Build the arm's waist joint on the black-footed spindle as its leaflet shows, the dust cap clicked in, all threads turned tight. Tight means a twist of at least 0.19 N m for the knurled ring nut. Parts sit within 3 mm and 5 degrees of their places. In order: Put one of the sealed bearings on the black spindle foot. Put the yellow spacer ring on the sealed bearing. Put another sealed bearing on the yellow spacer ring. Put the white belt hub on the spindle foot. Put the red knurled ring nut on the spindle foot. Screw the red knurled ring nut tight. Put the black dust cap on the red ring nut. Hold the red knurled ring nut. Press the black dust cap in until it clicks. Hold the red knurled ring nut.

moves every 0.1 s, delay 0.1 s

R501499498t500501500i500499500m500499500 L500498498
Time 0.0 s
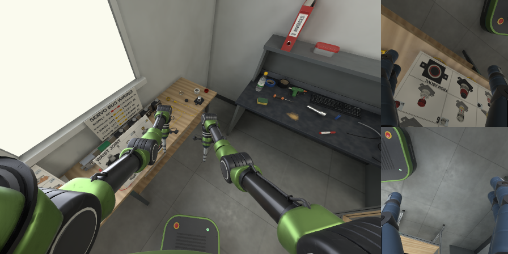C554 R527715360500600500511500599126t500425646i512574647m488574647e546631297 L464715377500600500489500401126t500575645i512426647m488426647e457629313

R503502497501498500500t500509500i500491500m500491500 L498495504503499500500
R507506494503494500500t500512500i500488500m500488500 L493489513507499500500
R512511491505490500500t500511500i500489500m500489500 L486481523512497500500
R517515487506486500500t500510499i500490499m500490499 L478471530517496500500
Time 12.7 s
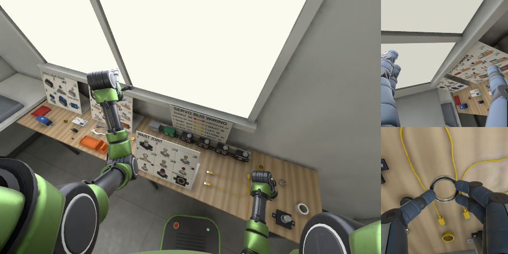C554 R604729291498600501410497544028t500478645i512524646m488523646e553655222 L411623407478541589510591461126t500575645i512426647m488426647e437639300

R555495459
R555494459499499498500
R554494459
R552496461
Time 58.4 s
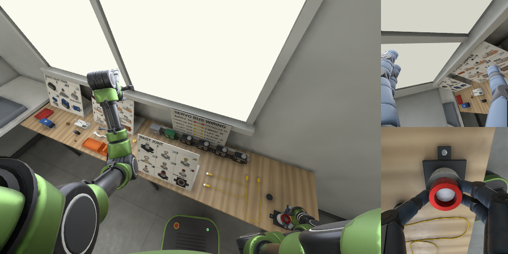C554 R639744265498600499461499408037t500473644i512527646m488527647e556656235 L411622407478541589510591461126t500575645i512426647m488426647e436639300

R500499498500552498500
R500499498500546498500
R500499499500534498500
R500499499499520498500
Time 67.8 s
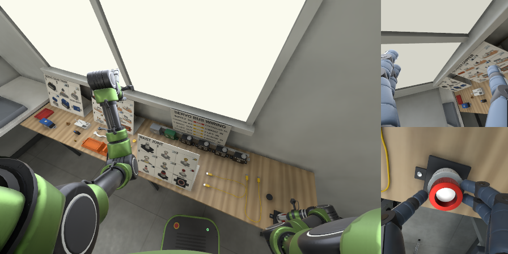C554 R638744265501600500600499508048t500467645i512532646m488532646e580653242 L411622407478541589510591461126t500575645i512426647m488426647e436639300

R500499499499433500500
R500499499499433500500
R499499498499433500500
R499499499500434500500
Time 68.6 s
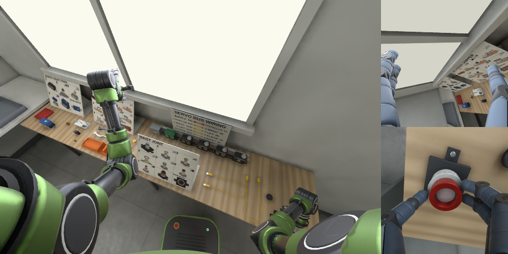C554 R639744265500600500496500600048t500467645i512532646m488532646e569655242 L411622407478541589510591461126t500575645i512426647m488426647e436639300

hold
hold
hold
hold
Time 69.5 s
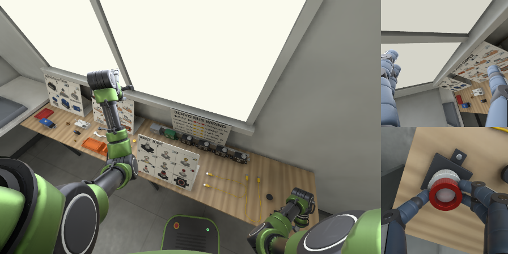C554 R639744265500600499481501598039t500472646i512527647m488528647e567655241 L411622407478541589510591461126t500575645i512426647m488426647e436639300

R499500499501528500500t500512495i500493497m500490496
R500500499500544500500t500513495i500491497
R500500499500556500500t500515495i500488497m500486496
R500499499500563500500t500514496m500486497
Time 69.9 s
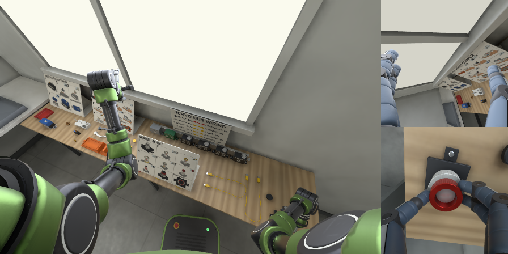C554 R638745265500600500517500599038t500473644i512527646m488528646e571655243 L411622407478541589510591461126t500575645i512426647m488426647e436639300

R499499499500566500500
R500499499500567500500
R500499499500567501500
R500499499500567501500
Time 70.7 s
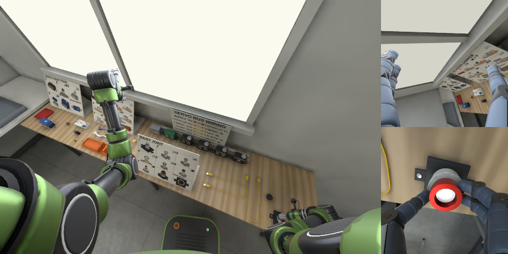C554 R638745265500600499599499483037t500473644i512527646m488528646e580653242 L411622407478541589510591461126t500575645i512426647m488426647e436639300

R499499498501568500500
R500499498501568500500
R499499498501568499500
R499499498500567499500
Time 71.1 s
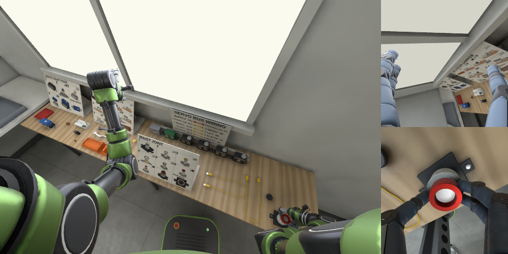C554 R638745265499600499556500417037t500472645i512527646m488527646e572655238 L411622407478541589510591461126t500575645i512426647m488426647e436639300

R499499498500567499500
R499500498500568499500
R499500498500567499500
R499499498500563498500
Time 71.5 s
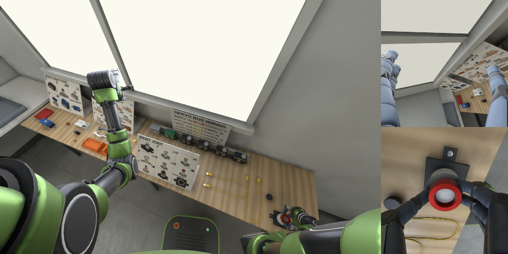C554 R639745265499600499480498402037t500472645i512526646m488527646e559656235 L411622407478541589510591461126t500575645i512426647m488426647e436639300

R499499498500559498500
R499499499500553498500
R499500499500547498500
R499499499500535498500
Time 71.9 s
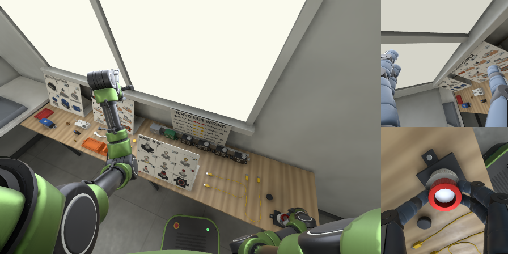C554 R639745265498600499423498437037t500472645i512526646m488527646e550655233 L411622407478541589510591461126t500575645i512426647m488426647e436639300

R500499499500521498500
hold
hold
hold
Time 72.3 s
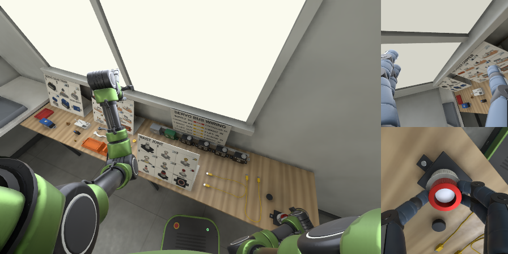C554 R639745265499600500410499456038t500472645i512526646m488527646e548655232 L411622407478541589510591461126t500575645i512426647m488426647e436639300

hold
Rt500512497i500493498m500491498
Rt500504499i500498499m500497499
R499498499t500499500i500501500m500501500
R499495499500500500500t500498500i500502500m500502500
R499485500500496500500t500497500i500503500m500503500
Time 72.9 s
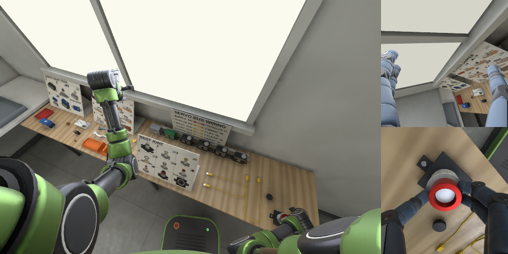C554 R639745265500600500410499457040t500471645i512527646m488528646e548655232 L411622407478541589510591461126t500575645i512426647m488426647e436639300

R499475503500491500500t500497500i500503500m500504500
R495474518500486500500m500503500
R491480535500483500500t500499500i500503500m500502500
R487494551500481500500
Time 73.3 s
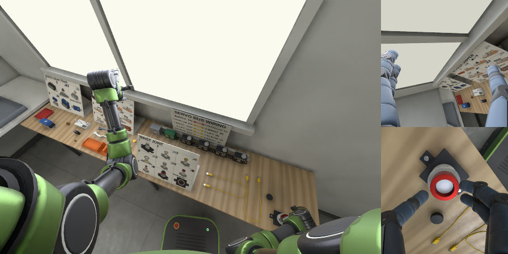C554 R638738267500600499414499450047t500467645i512530646m488532646e546655231 L411622407478541589510591461126t500575645i512426647m488426647e437639300

R485507559500480501500t500499500m500501500
R485519559500479501500
R486525552500479501500
R490528537501482501500
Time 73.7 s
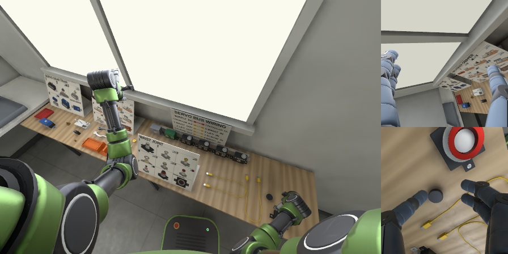C554 R634739286499600498428498431049t500466645i512532646m488532646e552656231 L411622407478541589510591461126t500575645i512426647m488426647e437639300

R494527522501486501500
R497519509501491500500
hold
hold
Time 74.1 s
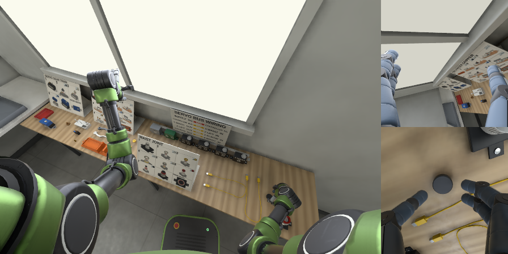C554 R631748296499600498441498419049t500466645i512532646m488533646e558656235 L411622407478541589510591461126t500575645i512426647m488426647e436639300

hold
hold
hold
R501505501t500502500i500499500m500498500
R502510502t500505500i500496500m500496500
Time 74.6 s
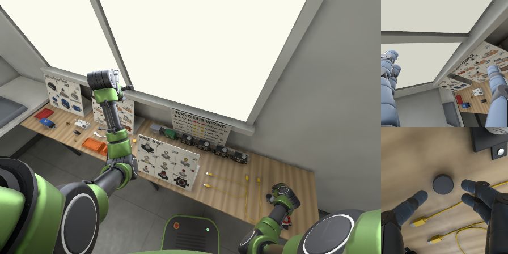C554 R631748296499600498443498418049t500466645i512532646m488533646e558656235 L411622407478541589510591461126t500575645i512426647m488426647e436639300

R502514502t500501500i500499500m500499500
R501515501i500501500m500501500
R501514500
R501511500m500501500
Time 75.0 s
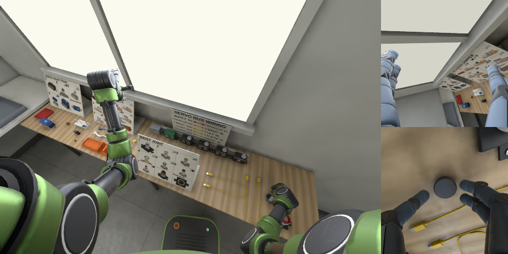C554 R631753297499600498443498418046t500468645i512531646m488531646e561656237 L411622407478541589510591461126t500575645i512426647m488426647e436639300

R500507499
hold
hold
hold
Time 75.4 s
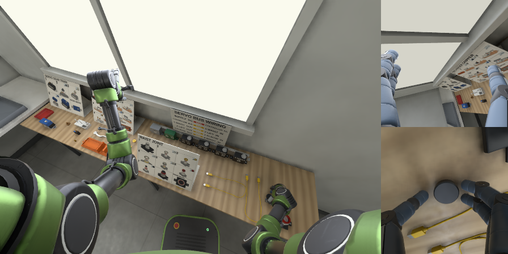C554 R631756297499600498443498418048t500467645i512532646m488532646e562656238 L411622407478541589510591461126t500575645i512426647m488426647e436639300

Rt500503500i500497500m500496500
Rt500511500i500489500m500488500
hold
Rt500511500i500489500m500488500
Rt500502500i500496500m500495500
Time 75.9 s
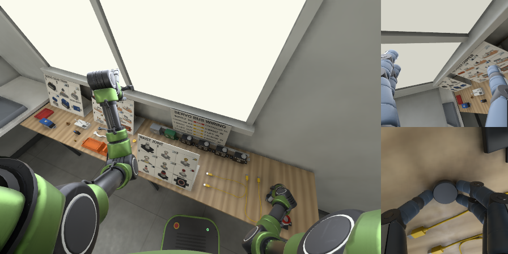C554 R631756297499600498443498418032t500475645i512524646m488523647e562656238 L411622407478541589510591461126t500575645i512426647m488426647e436639300

Rt500505498i500497499m500496498
Rt500512495i500493497m500492496
Rt500517493i500489496m500489495
Rt500515494m500488496
R500496499t500514495i500487496m500487496
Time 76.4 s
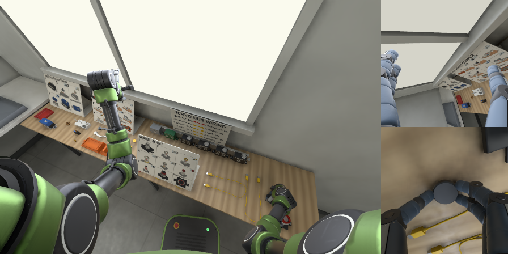C554 R631756297499600498443498418030t500477644i512524646m488523646e562656238 L411622407478541589510591461126t500575645i512426647m488426647e436639300

R500492499t500514496
R500484499
R500476498
R501466494
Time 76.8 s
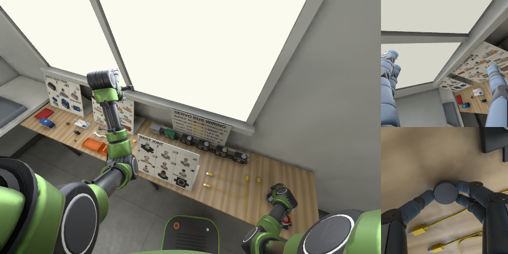C554 R631753297499600498443498418029t500477644i512524646m488523646e561656237 L411622407478541589510591461126t500575645i512426647m488426647e436639300

R503460486
R506463472
R510470458
R512478449
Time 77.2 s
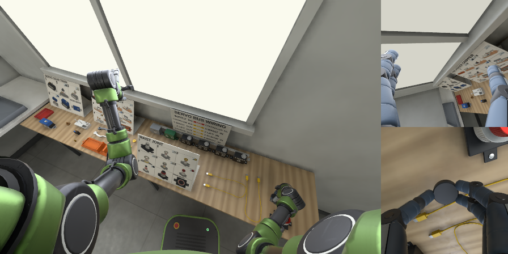C554 R632741293500600499443499418029t500477644i512524646m488523646e555656233 L411622407478541589510591461126t500575645i512426647m488426647e436639300

R513482445
R512486448
R510490453
R508500465
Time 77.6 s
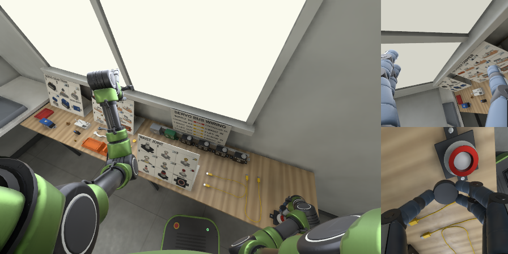C554 R636734275499600499443499418029t500477644i512524646m488523646e549655232 L411622407478541589510591461126t500575645i512426647m488426647e436639300

R505508477
R503509488
hold
hold
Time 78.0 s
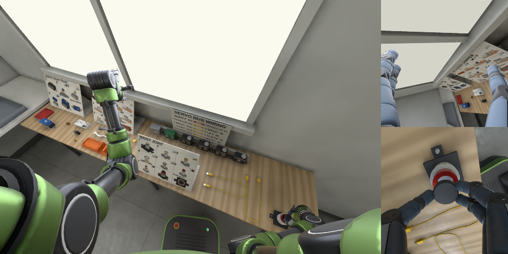C554 R639735266499600499443499418029t500477644i512524646m488523646e548655233 L411622407478541589510591461126t500575645i512426647m488426647e436639300

R500500499
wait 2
R500502500499499500500
R500504500
R501507500
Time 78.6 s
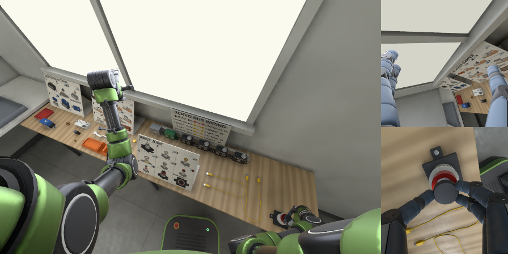C554 R639736266499600498443498418029t500477644i512524646m488523646e549655233 L411622407478541589510591461126t500575645i512426647m488426647e437639300

R501509499
R500510499
R500509499
hold
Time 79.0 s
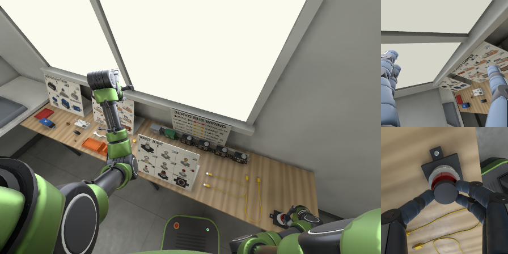C554 R639739266499600497443497418029t500477644i512524646m488523646e550655233 L411622407478541589510591461126t500575645i512426647m488426647e436639300

hold
hold
hold
Rt500511497i500491498m500490498
Rt500504499i500497499m500497499
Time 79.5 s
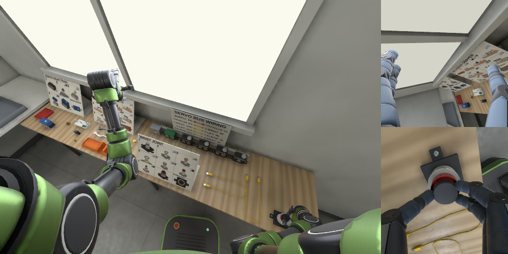C554 R639740266499600497443497418029t500477644i512524646m488523646e550655234 L411622407478541589510591461126t500575645i512426647m488426647e437639300

R500501499t500499500i500501500m500501500
R500499499t500498500i500502500m500502500
R500494499t500498500i500502500m500502500
R500490499m500502500
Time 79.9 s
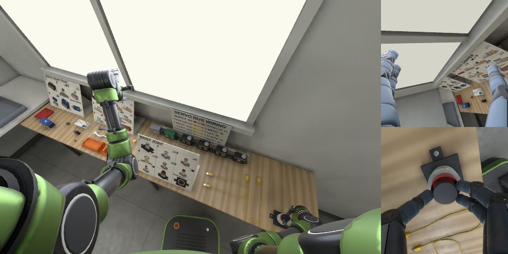C554 R639740266499600497443497418033t500474645i512525646m488524646e550655233 L411622407478541589510591461126t500575645i512426647m488426647e437639300

R500487499i500501500
R500488499
R500491499t500499500m500501500
Rt500498500
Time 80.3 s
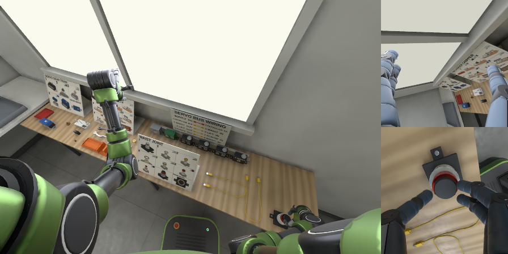C554 R639736266499600498443498418035t500474645i512526646m488526646e549655233 L411622407478541589510591461126t500575645i512426647m488426647e436639300

Ri500501501m500502501
Rt500499501
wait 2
Rt500507500i500491500m500491500
R500501499t500503499i500497499m500498499
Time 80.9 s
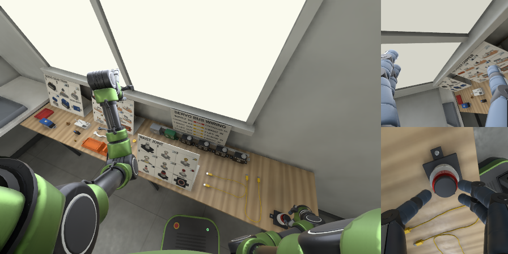C554 R639735266499600497443498418038t500472646i512527647m488528647e549655233 L411622407478541589510591461126t500575645i512426647m488426647e436639300

Rt500513496i500490497m500490497
R500502499t500505500i500494500m500495500
Rt500503501i500496501m500497501
R500501499t500501502i500498501m500498501
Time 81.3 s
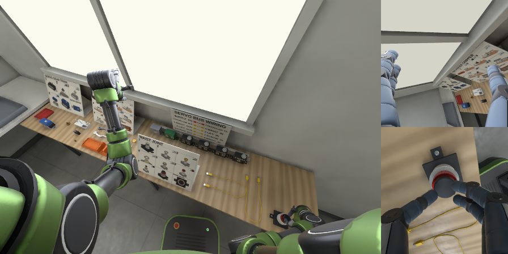C554 R639736266499600498443498418020t500482644i512518646m488519646e549655233 L411622407478541589510591461126t500575645i512426647m488426647e436639300

R500501500t500501500m500499500
R500503500t500512496i500490497m500490497
R500504499t500501500i500498500m500497500
R500505499t500506498i500496499m500496499
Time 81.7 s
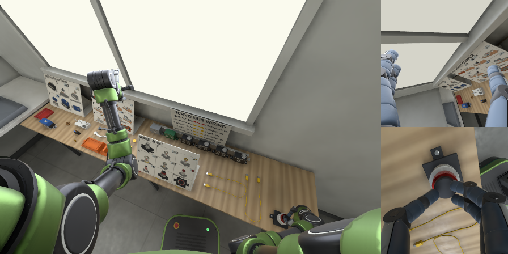C554 R639736266499600497443498418011t500486644i512514645m488515645e549655233 L411622407478541589510591461126t500575645i512426647m488426647e436639300

R500505499t500495502i500503501m500502501
R500506499i500503501m500502501
R500507499t500495502
R500509499t500494503i500504502m500503502
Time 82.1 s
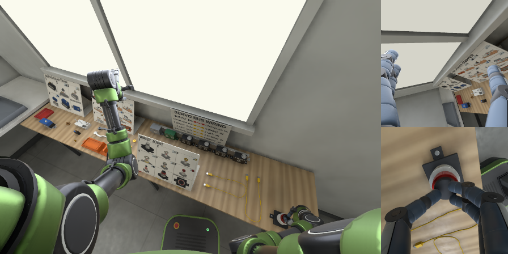C554 R639737266500600498443498418010t500487644i512513645m488514645e550655233 L411622407478541589510591461126t500575645i512426647m488426647e437639300

Rt500493503i500504502
Rt500492503m500503502
Rt500491503i500505502m500504502
hold
Rt500490504m500504503
Rt500489504i500506502m500505503
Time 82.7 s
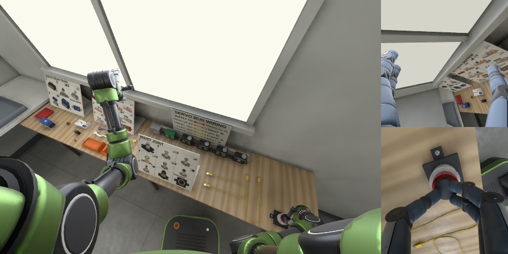C554 R640737266500600498443498418010t500487644i512514646m488514646e551655234 L411623407478541589510591461126t500575645i512426647m488426647e437639300

R500506498t500478503i500516502m500515502
R500503498t500470502i500524501m500523502
R500500498t500474501i500525500m500525501
R499499498t500495499i500523501m500524501
Rt500506499i500502500m500505500
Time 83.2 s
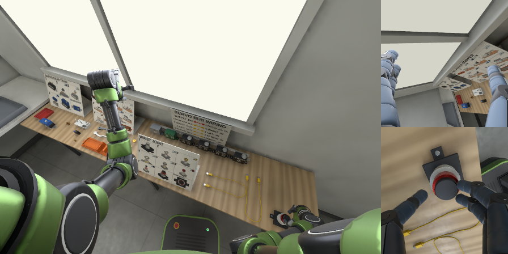C554 R639738266499600497443497418051t500462647i512531647m488530647e550655233 L411622407478541589510591460126t500575645i512426647m488426647e437639300

Rt500509499i500493500m500495499
Ri500490500m500491500
R500501499
R500504500t500501500m500496500
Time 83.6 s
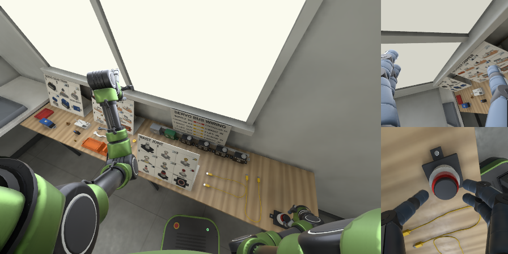C554 R639737266499600498443498418048t500468645i512533647m488533647e549655233 L411622407478541589510591461126t500575645i512426647m488426647e437639300

R501506500
R501506500
R501505499
R500504499
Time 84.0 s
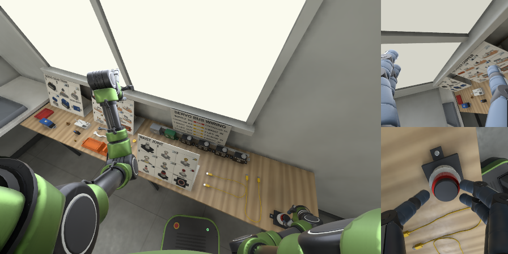C554 R639739266499600497443498418044t500469645i512530647m488530647e550655233 L411622407478541589510591461126t500575645i512426647m488426647e436639300

hold
hold
hold
Rt500504500i500495500m500495500
Rt500512500i500487500m500488500
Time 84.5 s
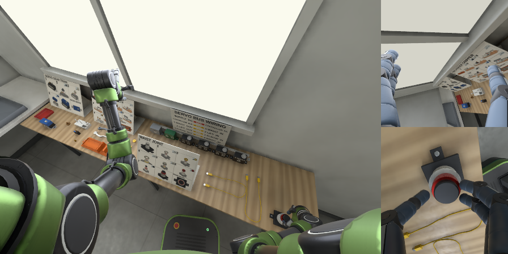C554 R639740266499600497443498418044t500469645i512530647m488530647e550655234 L411622407478541589510591461126t500575645i512426647m488426647e436639300

Rm500488500
Rt500506500i500495500m500496500
Rt500500499i500498498m500498498
Rt500504497i500495497m500496497
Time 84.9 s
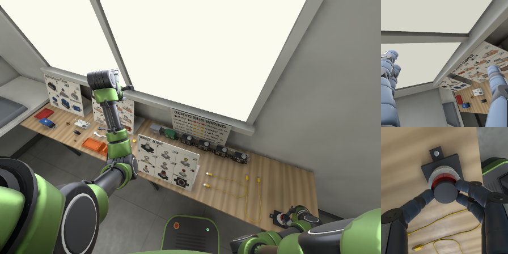C554 R639740266499600497443497418031t500476646i512524648m488524648e550655234 L411622407478541589510591461126t500575645i512426647m488426647e437639300

Rt500507497i500493497m500493497
hold
R500498500t500508498i500491498m500491498
R500497500
hold
R500497500
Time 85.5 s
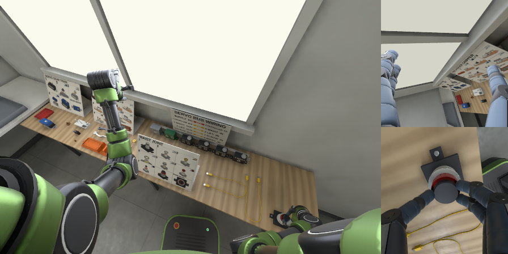C554 R639740266499600497443497418031t500477645i512525647m488524647e550655234 L411622407478541589510591461126t500575645i512426647m488426647e436639300

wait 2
R500496500t500504499i500495499m500495499
R500494500t500500499i500499500m500500499
R500485500t500498500i500502500m500502500
R500474499t500497500i500503500m500503500
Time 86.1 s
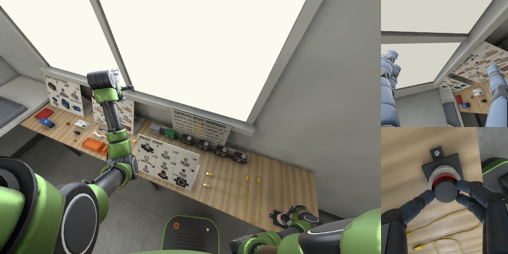C554 R639739266499600498443498418031t500477644i512525647m488525647e550655233 L411622407478541589510591461126t500575645i512426647m488426647e436639300

R499461498t500493501i500506500m500506501
R495450497t500485501i500513500m500514500
R484447493t500485501i500513500m500514500
R473449488
